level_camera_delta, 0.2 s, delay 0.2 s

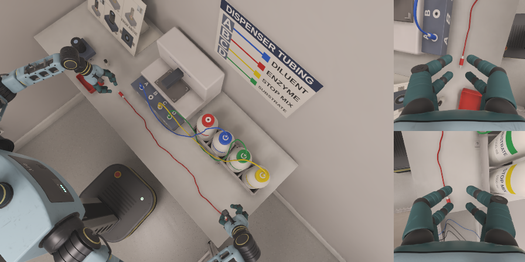R 145 1035 -66, -8 91 40, 79 -19 58, 24, tips 19 -20 131, 19 20 131, -19 20 131, -19 -20 131. L -394 1050 496, 40 91 -8, -60 19 -78, 24, tips 19 20 131, 19 -20 131, -19 -20 131, -19 20 131. Base. Camera 1197, 1 97 26, 100 -1 0

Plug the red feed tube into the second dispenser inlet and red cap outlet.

R512552459461479491499t500500500i500501500r500499500 L506538518508518539501t500500500i500500500m500499500r500500500 B500500500
